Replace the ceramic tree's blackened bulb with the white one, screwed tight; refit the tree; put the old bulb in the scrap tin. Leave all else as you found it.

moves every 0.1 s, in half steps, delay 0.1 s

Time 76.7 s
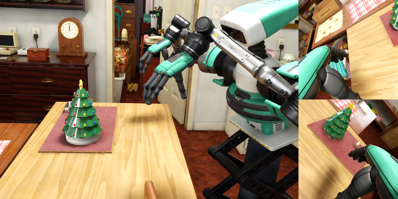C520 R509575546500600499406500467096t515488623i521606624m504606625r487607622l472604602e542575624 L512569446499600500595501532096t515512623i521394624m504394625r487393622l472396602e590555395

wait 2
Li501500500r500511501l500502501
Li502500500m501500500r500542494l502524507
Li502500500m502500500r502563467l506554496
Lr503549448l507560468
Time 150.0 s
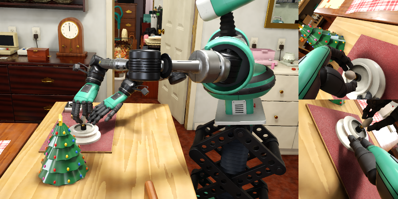C520 R463630526490599502422494438029t556604574i526644596m504653602r482645597l460623585e536595609 L438613501499600501531499595029t515475624i523431625m506431625r490460566l479461559e495549457

L500498500498398498500e483480579
L500498500498424500500
L498500498500456498500
hold
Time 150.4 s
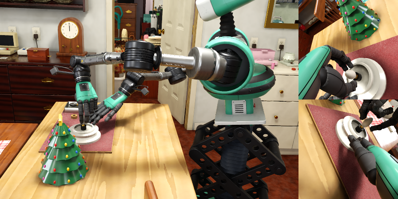C520 R463630526490599502422494438029t556604574i526644596m504653602r482645597l460623585e536595609 L438613501499600500459500591029t515475624i523431625m506431625r490460566l479461559e491547473

hold
L500502500500500500500
hold
Rm503484514
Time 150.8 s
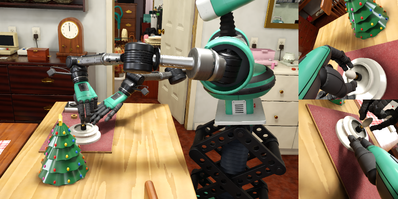C520 R463630526490599502422494438029t556604574i526644596m504653602r482645597l460623585e536595609 L438613501500600500452500588029t515475624i523431625m506431625r490460566l479461559e491548474

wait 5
L498502498t500496500i500504500m500505500
Rm503484515 L498502498500502500500t500491500i500510500
L498502498t500494500i500505500m500505500
Li500505500m500505500
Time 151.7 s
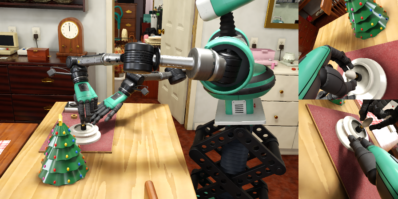C520 R463630526490599502422494438029t556604574i526644596m504653602r482645597l460623585e536595609 L438614501500600500452500588021t515471624i524436625m506435625r490460566l479461559e491548474

Lt500496499i500503499m500502499
Rm503484515 L498502498500506500500t501486496i499508498m500506497r500500498l500499498
L498502498500524500500t502477492i498511496m499510495r500500497l500500497e503486490
L498502500500546500500t503475490i498512495m499510495r500500497
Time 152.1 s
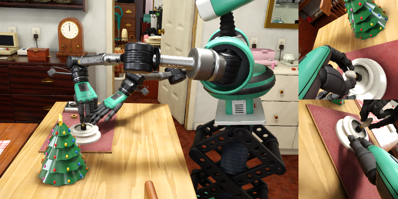C520 R463630526490599502422494438029t556604574i526644596m504653602r482645597l460623585e536595609 L438614501500600500454500589016t515469624i524439625m506438625r490460565l479461559e491548473

L498500498500576500500t503475490i498513495m499511495r500500497l501500498
L498500498502600498500m500511496r500500497l501499498e518468441
Rm502484515 L498500498502612498500t503472489i497514495m500512495l501499498
L498500500502614500500t503469486i497516494m500514494r500499497l500500498
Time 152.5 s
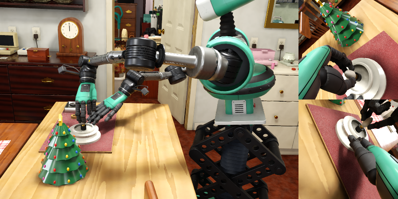C520 R463630526490599502422494438029t556604574i526644596m505654602r482645597l460623585e536595609 L438614501500600500504500600013t515468624i524440625m505439624r490460561l479460556e493543465

L498500500502614500500t503467484l500500498e539482416
L498502500502614500500t503469486r500499497l500500498
L500502500502614500500t503471487i497515494m499513494l500499498
L500502500502614500500t503473489i497514495r500499498
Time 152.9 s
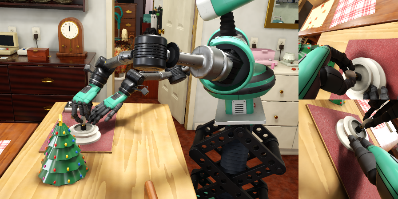C520 R463630526490599502422494437029t556604574i526644596m504653602r482645597l460623585e536594609 L438614501501600500577499564013t515467624i524441625m506439625r490459558l479460553e501539448

L498502500504614500500t502475490i497513495m500511495l500499499
L498502500504610500500t502477491i497512495r500499499l500499499
L498502500504598500500t501478492i497511496m501510496r499499499
L498502500504584500500t501479492
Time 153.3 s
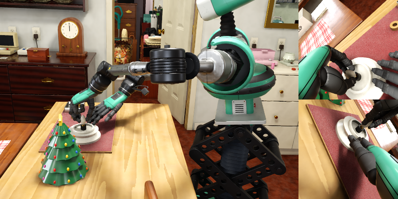C520 R463630526490599502422494438029t556604574i526644596m504653602r482645597l460623585e536594609 L438614501501600499599499486013t515467624i524440625m506438625r490458556l478459551e513544431

L498502500504578500500
L498502500504576500500t502478492r500499500
Rm504484514 L498502498502576500500t503477491e496520502
L498502498502578500500
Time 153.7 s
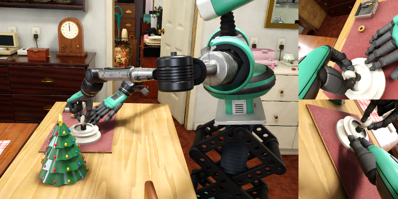C520 R463630526490599502422494438029t556604574i526644596m504653602r482645597l460623585e536594609 L438614501501600500574499433013t514468624i524441625m506438625r490457556l478458551e516547428

L498502500502584500500
L498502500502592500500t503475490i498513495m499511495
L498502500502600500500
L498502500502608500500
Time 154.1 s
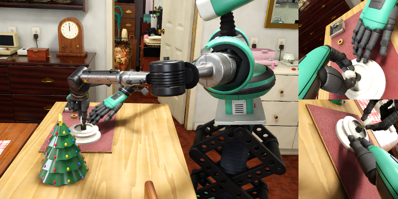C520 R463630526490599502422494438029t556604574i526644596m504653602r482645597l460623585e536595609 L438614501500600500523499403013t515467624i524440625m506439625r490457556l478458551e511551433

L498502500500614500500e432512596
L498502500500616500500t502475490m500511495
L496500500500616500500
L496500500500616500500e454506631
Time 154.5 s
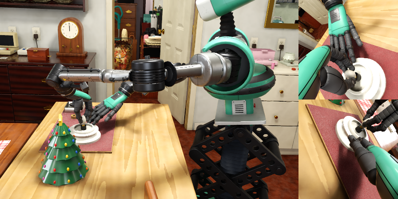C520 R463630526490599502422494438029t556604574i526644596m504653602r482645597l460623585e536595609 L438614500500600500445500416013t515467624i525441625m506439625r490457556l478458551e497555451

L498500500498604500500
L498500500496582500500
Rm503485515 L498500500496552500500
L498500500496524500500
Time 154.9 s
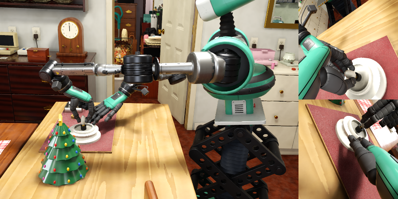C520 R463630526490599502422494438029t556604574i526644596m505653602r482645597l460623585e536595609 L438614500500600502403501475013t515467624i525441625m506439625r490457556l478458551e491556474

hold
Rm503485514
Rm503484515
Rm503484514 L498502500500500500500
hold
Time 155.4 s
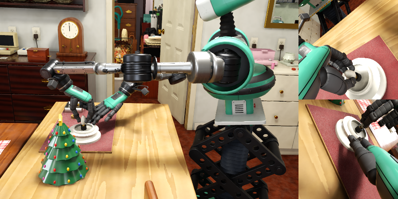C520 R463630526490599502422493438029t556604574i526644596m504653603r482645597l460623585e536595609 L438614501501600501401501485013t516467624i525441625m506439625r490457556l478458551e490557477

hold
Rm503486513
L498500500t501484495i498508498m500507498
Lt500497500i500501500m500501500
Rm503486513 L498500498496498502500t500501500i500499500m500499500
L498500498t500501500i500499500m500498500
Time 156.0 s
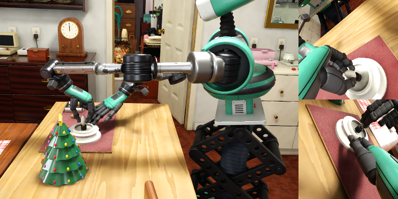C520 R463630526490599502422494438029t556604574i526644596m504653602r482645597l460623585e536595609 L439614501501600502401501485014t516469624i525440626m506439625r490457556l478458551e490557477

L498500498498492500500t500501499i500498499m500498499
L498500498498478500500t500501499i500497499m500497499
L498502498498460500500t500505500i500492500m500495500r500502502l500501502
L498502498500442500500t499505500i499493501r500503504l500501503
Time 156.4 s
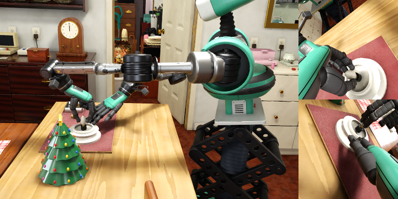C520 R463630526490599502422494438029t556604574i526644596m505654602r482645597l460623585e536595609 L439614501500600500403500478019t516471624i525438625m506436624r490457556l478458551e490556475

L498502498500422500500r500502507l501502506
L498502498500400500500t499501500i499499500e535492388
L498502498500386500500r500501503l500500503
L500500498500380500500r500500502l500500502
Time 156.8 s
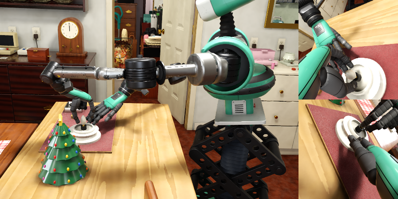C520 R463630526490599502422494438029t556604574i526644596m504654602r482645597l460623585e536595609 L438615501500600499429499430029t515476624i524431625m506432625r490460563l479461557e494556458

L500500500502380500500r500500502e571486388
L498500500502384500500r500500502
L498500502502390500500l501500501
L498500502500404502500r500500501
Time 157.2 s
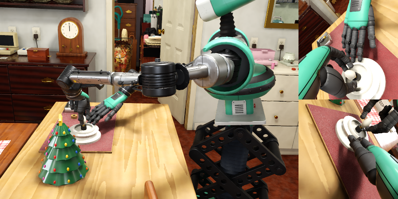C520 R463630526490599502422494438029t556604574i526644596m504654602r482645597l460623585e536595609 L438614500501600499507499400029t515476624i524431625m506432625r490460565l478461559e508553436

L500500502500414502500e538480466
L498502502500420502500
L498500502500420502500
L498504500500420500500
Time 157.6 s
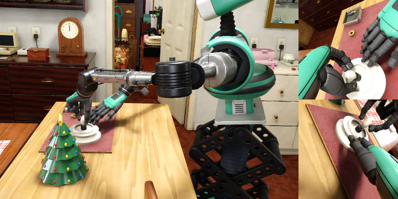C520 R463630526490599503422494438029t556604574i526644596m505653602r482645597l460623585e536594609 L438614501500600499567499426029t515475624i524431625m506432625r490460566l479461559e516550428

L496502500500418500500
L496502500498410500500
L496502500496404500500
L496502500496394500500
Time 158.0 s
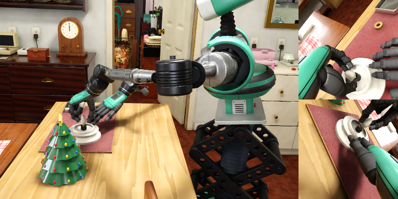C520 R463630526490599502422494438029t556604574i526644596m504653602r482645597l460623585e536594609 L438614501501600501597499477029t515475624i524431625m506432625r490460566l479461559e515549429

L496502500496386500500e438490570
L496502500496380500500
L496500500496380500500e436494596
L496500500496380498500
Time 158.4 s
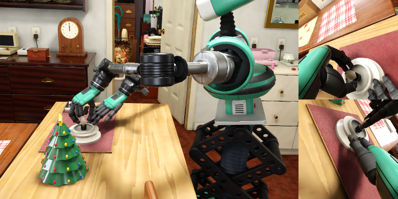C520 R463630526490599502422494438029t556604574i526644596m504654602r482645597l460623585e536595609 L438614501500600501583499555029t515475624i524431625m506432625r490460566l479461559e503548442

L498500498496380498500
Rm503485514 L500504498496378496500e464510594
L502504498498380496500e470488596
L500500500498398498500e481476583
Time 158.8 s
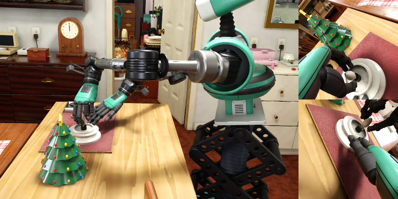C520 R463630526490599502422494438029t556604574i526644596m504654602r482645597l460623585e536595609 L438614501500600501511499599029t515475624i524431625m506432625r490460566l479461559e494550461

L498498500498422500500
L498498500500452500500e494500532
L500502500500480498500
L498500500
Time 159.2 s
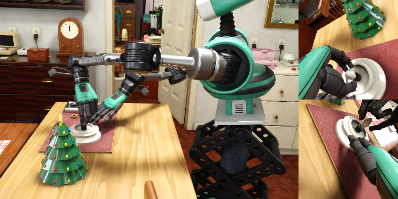C520 R463630526490599502422494438029t556604574i526644596m504654602r482645597l460623585e536595609 L438614501500600500453500588029t515475624i524431625m506432625r490460566l479461559e491547473

hold
Li500501500
Lt500494500i500506500m500506500
L498502498500502500500t500492500i500508500m500507500
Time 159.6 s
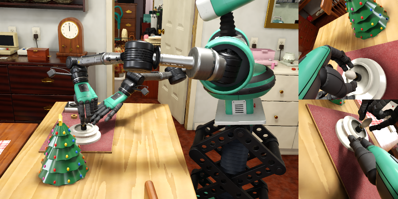C520 R463630526490599502422494438029t556604574i526644596m504653602r482645597l460623585e536595609 L438614501500600500452500588028t515475624i524432625m506432625r490460566l479461559e491547474

Lt501490498i499504499m500504499r500500499l500500499
L498502500500502500500t500499500i500502500m500501500r500499500l500501500
Lt500497499i500502499m500502499
L498502498500502500500t502484495i499509498m500509497r500500498l500500499
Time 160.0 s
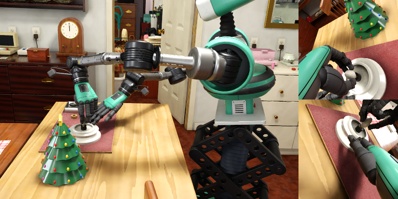C520 R463630526490599502422494438029t556604574i526644596m504654602r482645597l460623585e536595609 L438614501500600500453500588018t515470624i524438625m506437625r490460566l479461559e491547474

L498502498500518500500t503471488i498515495m499515494r500500497l501500497
Rm502484514 L498502500500542500500t504467485i497516494m499516493r500500497
L498502500502572498500t504467485i497515494r500500497l501499497
L498502500502600498500i497515494m500516492r500500497e518470441
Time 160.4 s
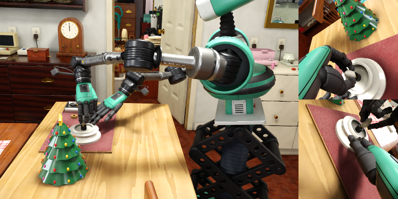C520 R463630526490599502422494438029t556604574i526644596m504653602r482645597l460623585e536595609 L438614501500600500473500596012t516467623i524441625m505439624r490460563l479461556e491546472

L500502498502616500500r500500497l500500498
Ri500500501 L500502498502620500500t503468485r500500497l500500498e533470418
L498502500502620500500
Rm503484515 L500504500502620500500t502468486m499515493r500499497l500499498
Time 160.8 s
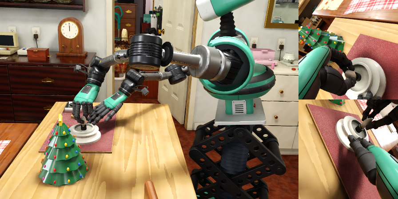C520 R463630526490599502422494437029t556604574i526644597m504653601r482645597l460623585e536595609 L438614501500600500554500584012t516467623i524441625m507439624r490460559l479460553e496540457

Ri501501499m503483515 L500504500502620500500e558524397
Ri501500500 L500504500502620500500t502470486i497514494
Ri501501498 L498504500502614500500t502471487m499515493r499499499l500499499
Ri500499500m503483515 L498504500504604500500t502472488i497514495
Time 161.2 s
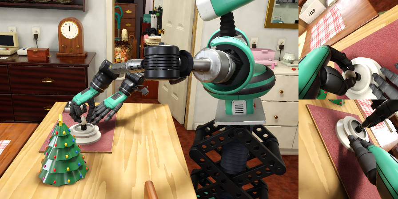C520 R463630526490599502422494438029t556604574i527644596m504653602r482645597l460623585e536595609 L438614501501600499599499512013t516467623i524441625m507439625r490459557l479459552e508543437

Ri500501498m503484515 L500504500504596500500r500499499l500499499e538512460
Ri500501499 L500504498504586500500i498513495r500499499
Rm503484515 L498504500502580500500t502473489m499514494
Ri500501498m503485514 L496504500502576500500
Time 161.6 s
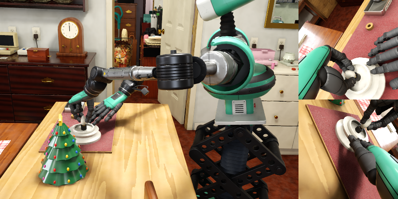C520 R463630526490599502422494438028t556604574i527643598m504653603r482645597l460623585e536595609 L439614501500600500585499447013t515467623i524441625m506439625r490458556l478458551e516546428

Ri500502497 L496502500502576500500e494528504
L496502498502578500500e483540511
Ri500500499 L496502498502578500500t502474489i497511496m500513494e475542521
Ri500500499 L498502500502570498500t502474490
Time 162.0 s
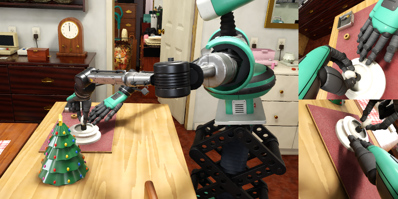C520 R463630526490599502422494438029t556604574i527643597m504653602r482645597l460623585e536594609 L439614501500600500544500410013t515468624i524441625m506439625r490457556l478458551e515551429

Ri500500498 L498502500502560498500
Ri500501497 L498502500500554500500m499513494
Ri500501497 L498502500500552500500
Ri500501496m504485514 L498502500500552498500
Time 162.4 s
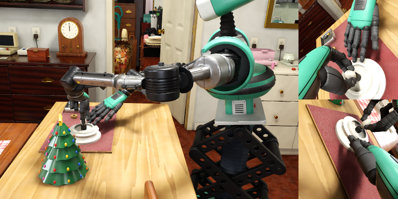C520 R463630526490599502422494438028t556604574i527642598m504653603r482645597l460623585e536595609 L439615501499600500501500400013t516468624i523440625m506439625r490457556l478458551e509555435

L498502500500552498500
Ri500500498m504485513 L498502500500552500500t499475490m499512494
Ri500500501 L498502500500552500500
Ri500498503 L498502500500540498500t496475490m500511495
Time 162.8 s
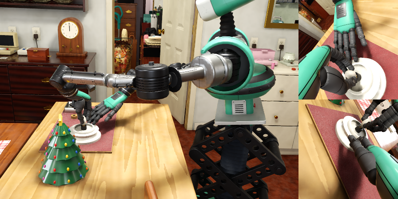C520 R463630526490599502422494438029t556604574i527643595m505653602r482645597l460623585e536595609 L439615501500600500464500407012t519467624i523440625m505440624r490457556l478458551e502557443

Ri500499502m503485514 L498502500500526498500t495474489i498514495
Ri500501500 L500502500500520500500
Ri500499501 L500502500500518500500e491494517
Ri500501500 L498502500500518500500
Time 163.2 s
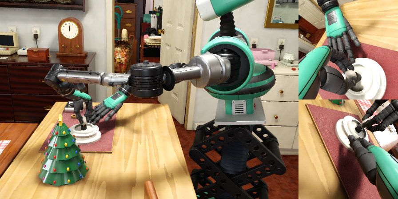C520 R463630526490599502422494438029t556604574i527643597m505653602r482645597l460623585e536595609 L439615501500600501447501415012t519467624i523440625m505441624r490457556l478458551e498558450

R498500500500500500500 L498502500500498500500t493474489
hold
Rm501488511
Rm500489509 Lt491474489i498515494
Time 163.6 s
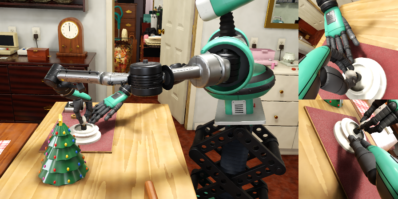C520 R463629526487599500422490438026t556604574i527644597m506648608r482645597l460623585e536595610 L438615501500600501446501416012t520467624i523439625m506441625r490457556l478458551e498557450

Rm500493507
Rm500494506 Lt496481493i499511496m500508496
R502510502m500495505 L500502500500500500500t497493498i500504499m500503499
Rm500495504 Lt500501500i500499500m500499500
Rm500496503 L500502500500500500500i499498500
